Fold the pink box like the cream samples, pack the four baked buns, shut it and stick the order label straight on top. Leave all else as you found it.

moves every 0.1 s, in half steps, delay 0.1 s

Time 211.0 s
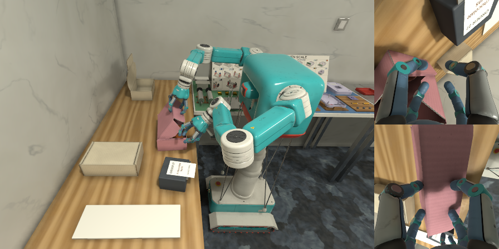C535 R490622461472596497575520437063t500462623i538500623m500539623r462500623e527572532 L502638422432571481507481402043t500528623i528500623m500472623r472500623e540591361

L496492493452524478500
L490492493456526479500
L484492491462526479500t500502500i502500500m500499500r498500500
Rm500496500 L469492491476524476500t500510500i510500500m500490500r490500500
Rm500496500 L452494492487522473500t500511500i511500500m500489500r489500500
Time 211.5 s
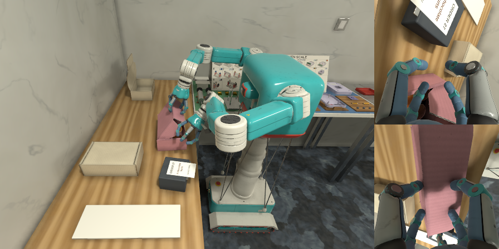C535 R490622461472596497575520437063t500462623i538500623m500539623r462500623e527572532 L499636419441574467477446419045t500529623i529500623m500471623r471500623e536582366

L433492493502522471500
Rm500496500 L419490493515522469500
L407492496524520467500
Rm500496500 L400494500530520467500
L402498513533522474500
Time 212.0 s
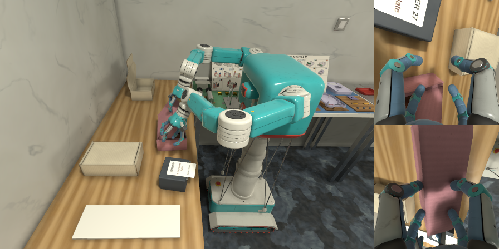C535 R490622461472596497575520437063t500462623i538500623m500538623r462500623e527572532 L478635418460591485449465422065t500539623i539500623m500461623r461500623e536579365

L409500526532524482500
Rm500496500 L422506546531530492500
L432510561530534503500
L442516571529532508500
Rr501500500 L449522575526530512500
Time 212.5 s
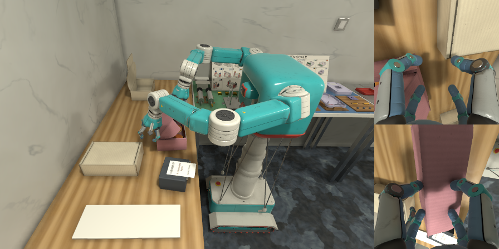C535 R490622461472596497575520437062t500462623i538500623m500538623r462500623e527572532 L457637430471593522426493433065t500539623i539500623m500461623r461500623e530588377

L459534567520524510500
L469546558514516508500
Rm500496499r501500499 L478556546507508504500
L485564537
Rt500501499 L491548524
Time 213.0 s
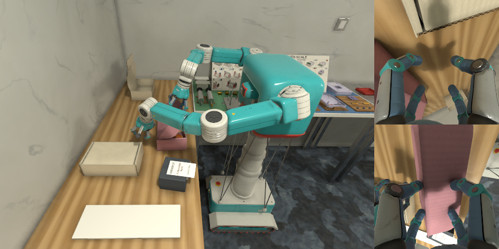C535 R490622461472596497575520437062t500462623i538500623m500538623r462500623e527572532 L447649446471587539417497445065t500539623i539500623m500461623r461500623e527598394

Rr501500500 L497518510499500502500
hold
Rm500497500
hold
L505502506500502500500
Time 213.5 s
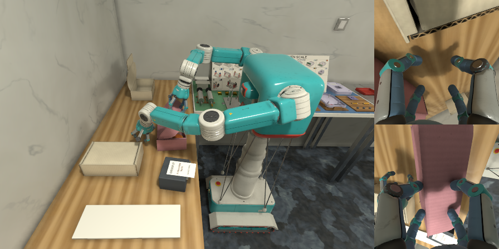C535 R490622461472596497575520437061t500462622i538500623m500537623r462500623e527572532 L446654449470587539417496445065t500539623i539500623m500461623r461500623e527599396

Rt500498500i502500499m500500501r499500500 L511508514
R499510504499500504500t500497501i503500500m500501501r498500501 L513506514500502500500
R498524506500500506500t500497501m500502501r497500501
R500534506501502504500m500502500r498500500 L502498501
R503538505m500502500
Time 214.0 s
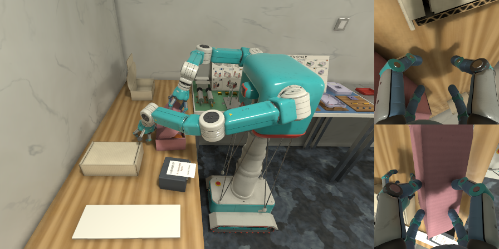C535 R490626461470595497574522436066t500459623i541500623m500539623r460500624e526574533 L448656451471587540416496446065t500539623i539500623m500461623r461500623e527600396

R508538502499500502500
R512536501500500508500
R518536503499500518500m500501501
R522534504498500529500
R518524503500500523500m500501500
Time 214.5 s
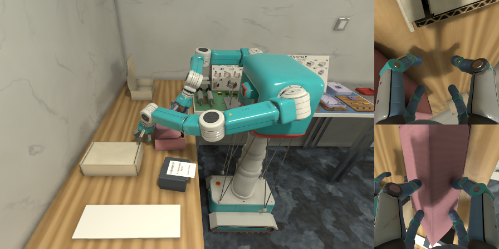C535 R493635462458591496571530436069t500459623i541500623m500541624r458500623e526579536 L448656451471587540416497446065t500539623i539500623m500461623r461500623e527600396

R508510502499500510500i499500500 Lm500500501
R502502501
Rr502500500
Rt500501499m500499500
R497498497501500504500 L504498501
R489498495500502506500 L510498501m500500499
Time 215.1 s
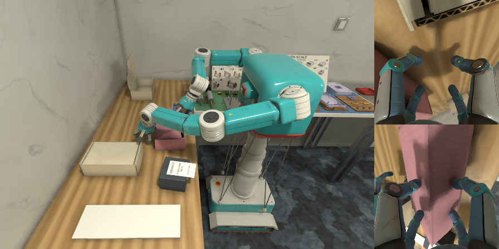C535 R494636462454589495569533436069t500459623i541500623m500542623r458500623e526579536 L448656451471587540416497446065t500539623i539500623m500461624r461500623e527600396

R485500494r502500500 L510498501
R487506494500502500500i498500500r501500500
Rt500499501m500498500 Lm500495500
R499502498r499500500 Lm500494500
Ri497500500 Lm500493500
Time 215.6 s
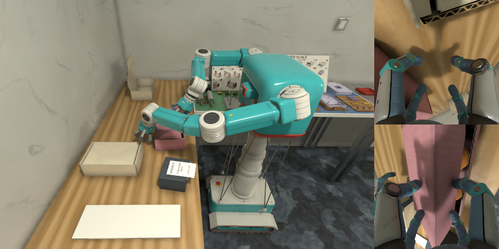C535 R492637461453588496568534435069t500459623i542500623m500542623r460500623e526580535 L449656451471587540416497446061t500539623i539500623m500465623r461500623e528600395

Lm500492500
Rm500498500 Lm500491500
R502506499499500504500
R509516498498500508500e500504500 Lm500491500
R515522500500500500500i497500499m500498500
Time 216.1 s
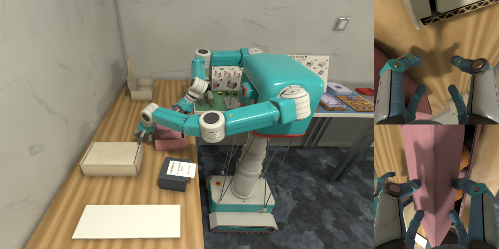C535 R492639461451587496567535435069t500459623i541500623m500541623r458500623e526580535 L449656451471587539416497446064t500539623i539500623m500462623r461500623e528600395

R519522499501500488500r501500500
R523522500502500480500m500497500r502500500 Lm500493501
R527518502501500482500t500501499
R523520500501500488500i497500500r504500500
R516526501i500500501m500501500 Lm500503500
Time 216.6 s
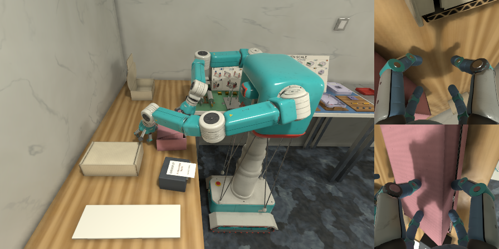C535 R497644461461592496571527435066t500459623i539500622m500539623r457500623e526583535 L449656451471587540416497446071t500539623i539500623m500455624r461500623e528600395

R511530499i502500501r505500500 Lm500505500
R510534501 Lm500506499
R508536502m500504501r505500500
Rt500500501m500506502
Rm500502501r505500500
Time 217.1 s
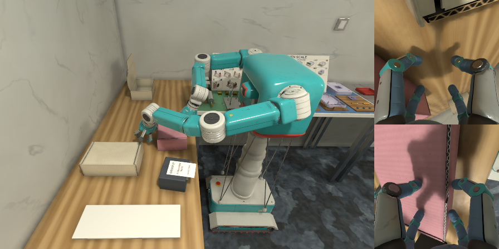C535 R499651461462593496571526435067t500460623i540500623m500540623r459500623e526587534 L449656451471587540416497446065t500539623i539500623m500460623r461500623e528601395

hold
hold
R502492501m500499500 L500490500
R502476501e504498501 L500474500e505498504
R502458499r501500500e505492504 L502456501e508494509
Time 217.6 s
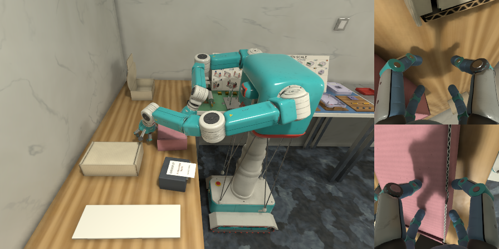C535 R499649461462593497571527435068t500460623i540500623m500541624r462500623e526587534 L449653451471587540416497446065t500539623i539500623m500461623r461500623e528600395

R502450499r498500500e506484502 L504450499e509486511
R502450499r497500500e506478502 L502452499e507478510
R502458501e506478502 L501460498e507476510
R502462501e506478502 L502462501e507476512
R502462501e506478500 L502462501e507476512
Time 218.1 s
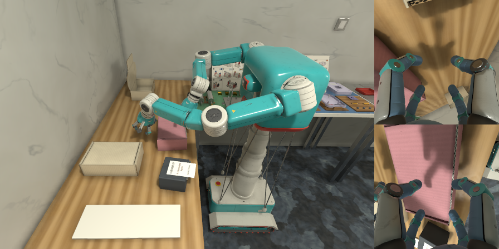C535 R499637461462593497571527435067t500460623i540500623m500541624r460500623e528581535 L449642451471587540416497446065t500539623i539500623m500461623r461500623e530594398

R502468499e506484500 L502468501e506478514
Re506498500 Le507490512
hold
hold
R500496500500500500500
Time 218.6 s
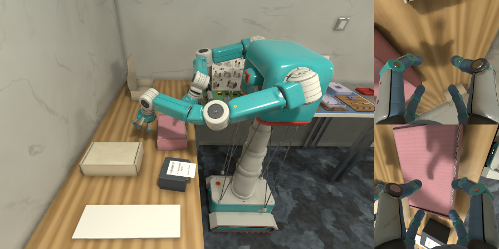C535 R499634461462593497571527435067t500460623i540500623m500541624r460500623e529579535 L449639451471587540416497446065t500539623i539500623m500461623r461500623e531592400

R502494501
R498494506t500505500i496500500m500495500r504500500 L504494493500496500500t500496500i496500500m500504500r504500500
R484492535501500496500i495500500r505500500 L519486464494482498500t500488500i488500500m500512500r512500500
R467490563500498494500t500506500i495500500m500495500r505500500 L537478432488466499500t500488500i488500500r512500500
R457490581500498492500t500505500i495500500m500494500r505500500 L551474411485460502500t500488500i488500500m500512500r513500500
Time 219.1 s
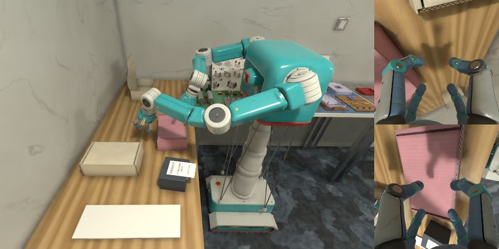C535 R495632468465594497572525435059t500464624i537500623m500537624r463500623e528579541 L452636443467589532424495436048t500530623i531500623m500469623r469500623e533594390

R456490587500498492500t500502500i497500500m500497500r502500500 L560478403482464505500t500495500i495500500m500505500r506500500
R453490588501498490500t500507498i490500498m500490498r510500498 L568484395480474513500t500495500i495500500m500505500r506500500
R453492588501498490500t500501500i498500500m500498500r502500500 L574490390478484519500t500498499i498500499m500502499r503500499
R453494588501500490500i499500500m500499500r502500500 L579494392479490521500t500492497i488500496m500511496r512500495
R454494585501500490500 L584496399481494524500t500499500i499500500m500501500r502500500
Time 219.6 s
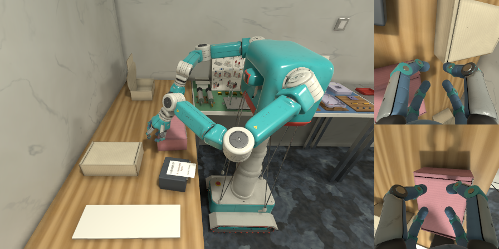C535 R482631492473596497575519436048t500469623i531500623m500531623r469500623e529577559 L470633414451587506442473423031t500522622i523500622m500477622r479500622e549598361

R469496558 L591498408485498529500t500494498i491500497m500508498r509500497e604508401
R489496524 L599502417489502532500t500503502i503500502m500498502r495500502e622504404
L609506428492508533500e637492411
R502496499 L615506442496514536500
L611508455498516535500m500498501r497500501e644462434
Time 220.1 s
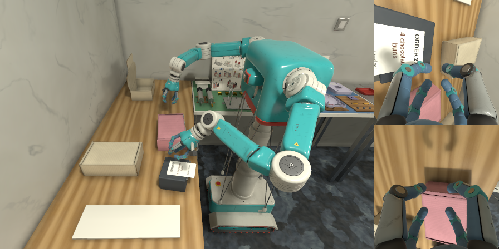C535 R478631499476597497575517437049t500468623i531500623m500531623r469500623e529576563 L497635393427568501451449429030t500522623i521500623m500479623r479500623e582596336

L598508464501516532500e630456453
L591510468502516530500
L576526474501514525500
L561546478500510521500
L536538485499506512500
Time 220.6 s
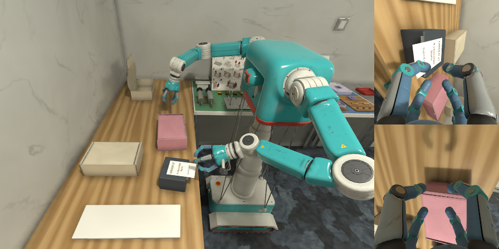C535 R478631499476597498575517436049t500468623i531500623m500531623r469500623e529576562 L518640385413548513456439434031t500522624i522500623m500478623r478500623e614591330

L514516494
hold
hold
L494514498
L488530499
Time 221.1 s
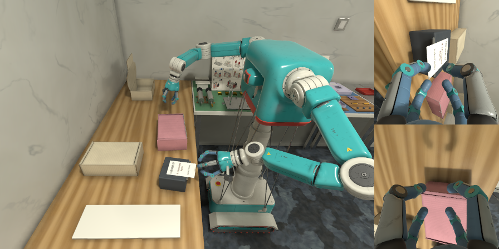C535 R478631499476597498575517436049t500468623i531500623m500531623r469500623e529576562 L520644384413547513457437435031t500522624i522500623m500478623r478500623e617594331

L482528499
L479518500
L479510502
L480506503
L487502502
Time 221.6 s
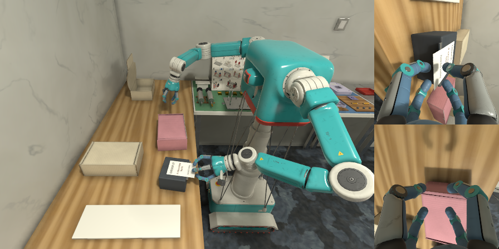C535 R478631499476597498575517436049t500468623i531500623m500531623r469500623e529576562 L514649385413547513457437435031t500522624i522500623m500478623r478500623e613600334

hold
hold
Lt500495500i496500500m500504500r504500500
Lt500494500i495500500m500505500r505500500
Lt500494500i495500500m500505500r505500500
Lt500494500i495500500m500505500r505500500
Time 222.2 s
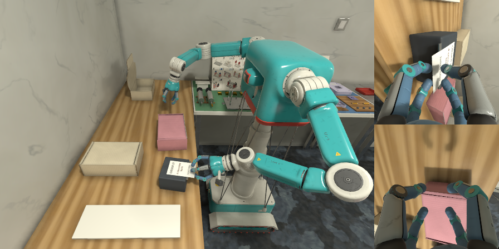C535 R478631499476597498575517436049t500468623i531500623m500531623r469500623e529576562 L513650385413547513457437435022t500517624i518500623m500482623r481500623e612600334

Lt500494500i495500500m500505500r505500500
Lt500494500i495500500m500505500r505500500
Lt500494500i494500500m500506500r505500500
Lt500494500i494500500m500506500r505500500
Lt500494500i494500500m500506500r506500500
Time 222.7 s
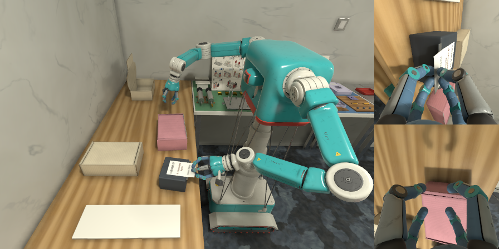C535 R478631499476597498575517436049t500468623i531500623m500531623r469500623e529576562 L513650385413547513457437435006t500508624i511500624m500489624r488500624e612600334

Lt500499499i494500499m500506499r506500499
Li499500499m500502499r506500500
Lr506500500
Lt500495498i494500497m500506497r504500497
Lt500490495i486500493m500513493r511500492
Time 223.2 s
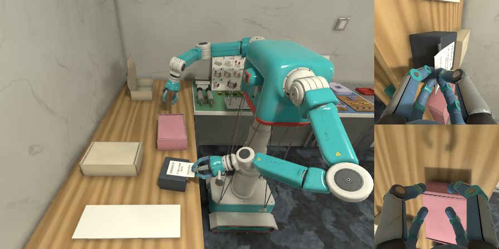C535 R478631499476597498575517436049t500468623i531500623m500531623r469500623e529576562 L513649385413547513457437435004t500508624i510500624m500490624r492500625e612600334

L502496501t500488493i483500490m500517490r515500489
L502484501t500489494i484500491m500516491r516500490
L502470501t500489494r516500490
L504460501t500488493i483500490m500517490r517500490
L506454502t500486492i482500489m500518489r518500489
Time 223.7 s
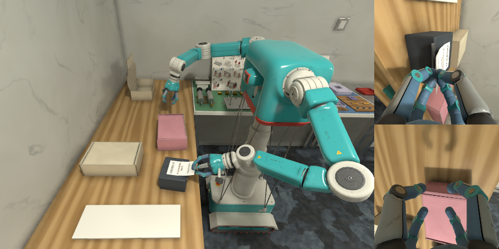C535 R478631499476597498575517436049t500468623i531500623m500531623r469500623e529576562 L513645385413547513457437435000t500506623i507500623m500493623r493500623e611596332

L504444501
L500434500t500486491i482500488m500518488r518500487
L500430500i481500488
L502432501
L502456501
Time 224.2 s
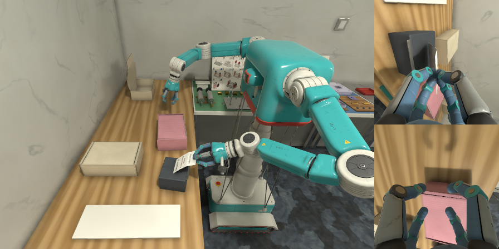C535 R478631499476597498575517436049t500468623i531500623m500531623r469500623e529576562 L513628385413547513457437435000t500506623i507500623m500493623r493500622e608581328

L502484501
hold
hold
hold
L480498540500490500500
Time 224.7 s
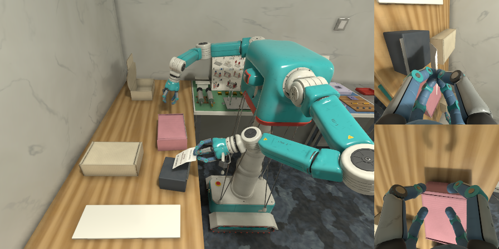C535 R478631499476597498575517436049t500468623i531500623m500531623r469500623e529576562 L513626385413547513457437435000t500506623i507500623m500493623r493500622e608579327

L460500580502482501500
L449500602502482501500
L451500602500484500500
L455498604498484499500
L458498602500482500500
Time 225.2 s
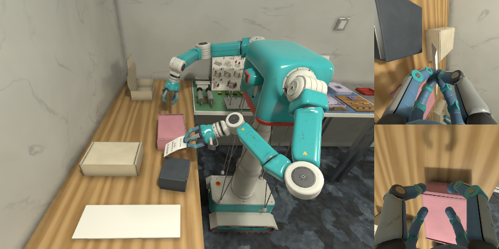C535 R478631499476597498575517436049t500468623i531500623m500531623r469500623e529576562 L501627409411546500468437429000t500506623i507500623m500493623r493500622e582612346

L461500603500486500500t500485491i482501489m500518489r518500488
L467502605501488498500
L474502605501492498500
L479500606500496500500
L483502608
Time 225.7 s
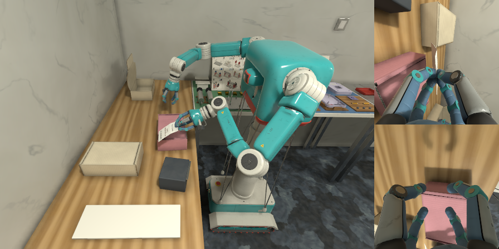C535 R478631499476597498575517436049t500468623i531500623m500531623r469500623e529576562 L492628438412547491474437427000t500506623i507500623m500493623r493500622e561624377

L485502608
L487502609502500501500
L487500602
L494498565t500485490i482501489
L500498523i482501489
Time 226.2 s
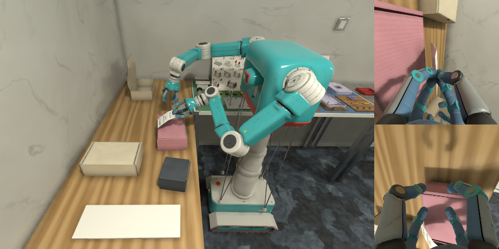C535 R478631500476597497575517436049t500468623i531500623m500531623r469500623e529576562 L488628464412546491475437426000t500506623i507500623m500493623r493500622e553624401

Li482501489m500517489
Li482501489
Li482501489
Li482502489
L505504497i482502489
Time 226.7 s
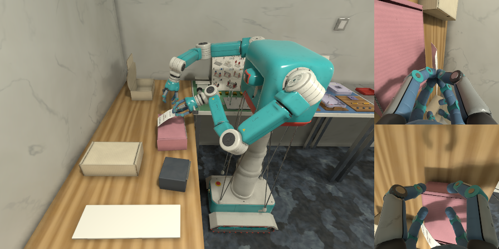C535 R478631499476597497575517436049t500468623i531500623m500531623r469500623e529576562 L488629464412546491475437426000t500506623i507500623m500493623r493500622e553624401

L512516495i482502489
L518524497i482502489
L518526497i482502489
R500498479 L517526499t500484489i482502489
R495500438 L516528501i482502489
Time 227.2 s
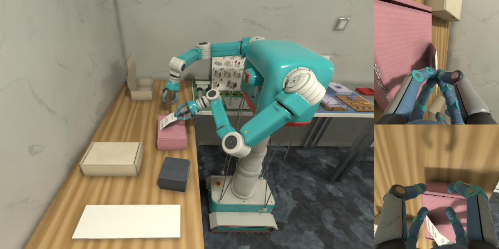C535 R478631498476597497575517436049t500468623i531500623m500531623r469500623e529576561 L492635463412546491475437426000t500505623i507500623m500493623r493500622e557627399

R492502406 L515528500i482502489
R492504398 L513530500i482502489
R491504402500498500500 L512530501i482502489
R493502404 L512530503i482502489
R494506413 L510524501i482502489
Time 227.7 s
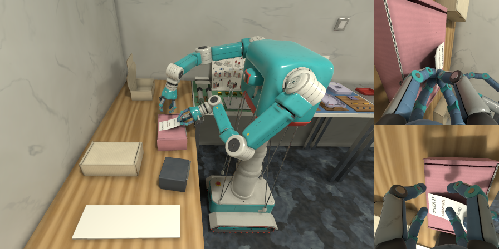C535 R475633472477597498576517437049t500468623i531500623m500531623r469500623e528577534 L495644463412546491475437426000t500505623i507500623m500493623r493500622e561630399

R499518431 Li482502489
R504530457 Li482502489
R509540482 Li483502489
R509536496 Li483502489
R506518502 Li483502489
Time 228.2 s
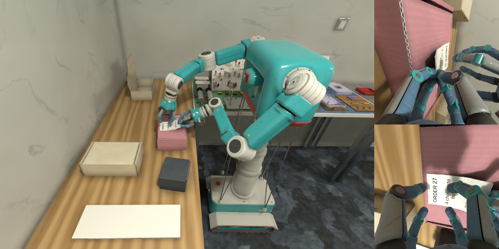C535 R476641462476597498576517437049t500468623i531500623m500531623r469500623e532580521 L496646463412546491475438426000t500505623i507500623m500493623r493500622e561631399

Li483502489
Li483502489
Li483502489
R502496501 L502496501i483502489
R502494501e497500503 Li483502489e499510504
Re494504505 Li483502489e495520503
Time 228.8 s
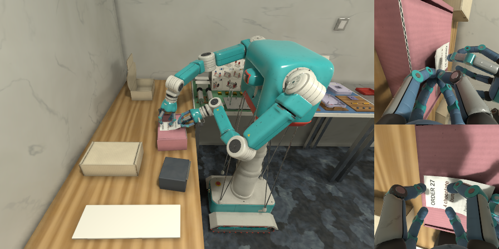C535 R476642462476597497576517437049t500468623i531500623m500531623r469500623e532581522 L496645463412546491475437426000t500505623i507500623m500493623r493500622e561631399

Re492512506 L502496501i483502489e491526504
Re492516506 Li483502489e489526503
R502496501e494516507 Li483502490e489526503
R502496499e494514505 L502498501i483502490m499517490e491522504
R502498499e497510503 Li483502490e493516504
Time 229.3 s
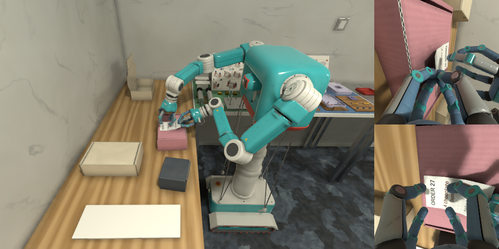C535 R476642462476597497576517437049t500468623i531500623m500531623r469500623e530584524 L496646463412546491474438426000t500505623i507500623m500493623r493500622e559638399

Re498506499 Li483502489
Li483503489
Li483503489
Li483503489
Lt500483488i483503489
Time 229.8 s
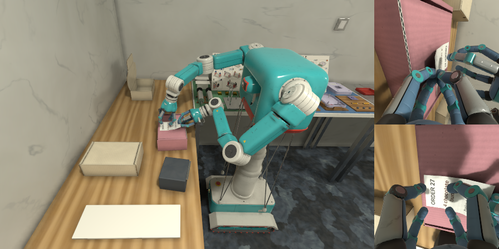C535 R476642462476597497576517437049t500468623i531500623m500531623r469500623e530585524 L496645463412546491475438426000t500505623i507500623m500493623r493500622e558639400

Li483503489
Li483503490e479484492
L501498502i483503490e453460484
Li483503490e439444482
Li483503489e440438485
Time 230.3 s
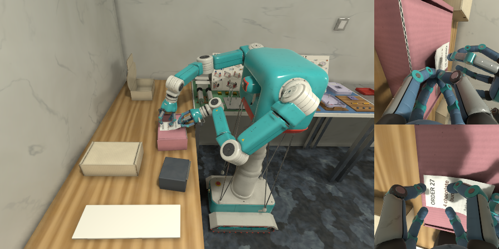C535 R476642462476597497576517437049t500468623i531500623m500531623r469500623e530585524 L496646463412546491475437426000t500505623i507500623m500493623r493500622e550632397

Li483503489e445434490
L502496501i483503489e447432495
Li483503490e452432501
L504498501501502498500i483503490e455430506
Li483503489e459428511
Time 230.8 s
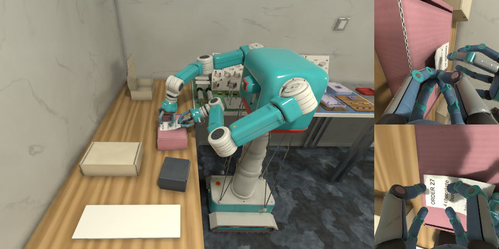C535 R476642462476597497576517437049t500468623i531500623m500531623r469500623e530585524 L495646463412546491475437426000t500505623i507500623m500493623r493500622e536613396

Li483503489e472448511
Li483503489
Li483503489
R500496500 Li483503490
Li483503490
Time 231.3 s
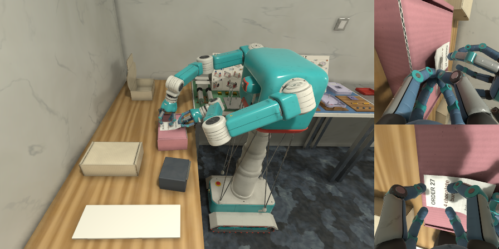C535 R476642462476597497576517437049t500468623i531500623m500531623r469500623e530585524 L495646463412547491474438426000t500505623i507500623m500493623r493500622e533607397

R500496500 Li483503490
R485498496500500508500 Li483503489
R469500491499500516500 Li483503490
R467506490497498516500 Li483503490
R475510493499498510500 Li483503490
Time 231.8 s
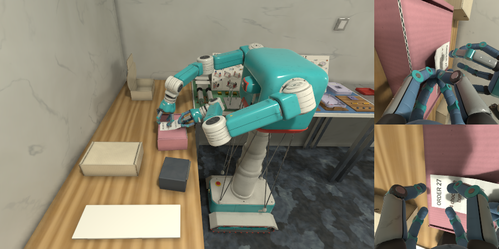C535 R471642461469595497575522437049t500468623i531500623m500531623r469500623e530585521 L496646463412547492474438426000t500505623i507500623m500493623r493500622e533607397

R487516496500500506500 Li483503490
R497516497 Li483503490
R502512501 Li483503490
Li483503490
Li483503490
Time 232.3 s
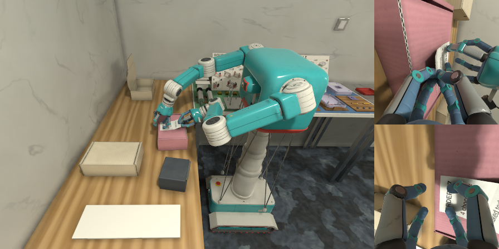C535 R469646460466594496574525438049t500468623i531500623m500531623r469500623e531587519 L496646463412547492474438426000t500505623i507500623m500493623r494500622e533607397

Li484503490
Li484503490
R501506502 Li484503490
R499510502m500502501 Li484503490
Li484503490
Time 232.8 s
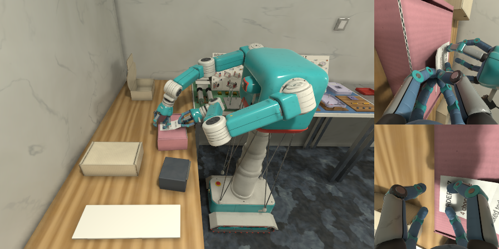C535 R469646460466594496574524438049t500468623i531500623m500531623r469500623e532587519 L496646463412547492474438426000t500505623i507500623m500493623r494500622e533607397

Ri501500501 L500498500i484503490
Li484503490
Rm500503501 Li484503490
Lt500486491i487503492m500514492r515500491
L500496500t500494497i495501497m500505497r506500497
Lt500501500i501500500m500499500r499500500
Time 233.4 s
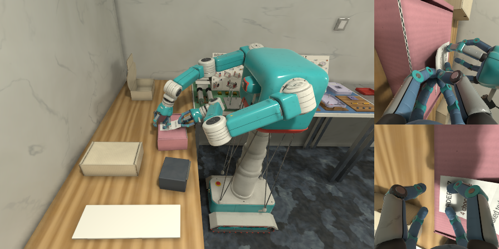C535 R469646460466594496574524438049t500468623i531500623m500531622r469500623e532587518 L496645463412547492474438426000t500506623i507500623m500493624r493500623e533607397

Rm500503502 L500494500t500502500i502500500m500498500r498500500
Rm500504502 Lt500503500i503500500m500497500r497500500
Ri502500502 Lt500504500i504500500m500496500r496500500
L500496500t500512499i512500500m500489499r489500500
L501494498i514500499r491500500
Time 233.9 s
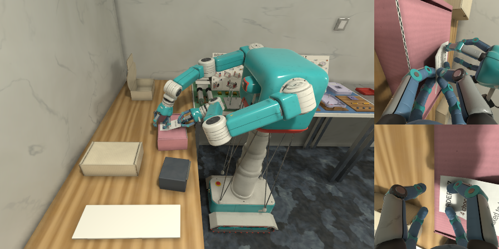C535 R469646460466594496574524438049t500468623i531500623m500531623r469500623e532587518 L495645464412547492474438426011t500512623i510500623m500487623r488500623e532607397

L501494498i515500500m500493500
Rm500504502 Lt500502500i513500500
Ri503500501m500504502 L505496497499498498500t500503500i513500500m500496500r496500500
L519492499499500489500t500503501i510500500r496500500
Ri503500501 L537486500502500480500
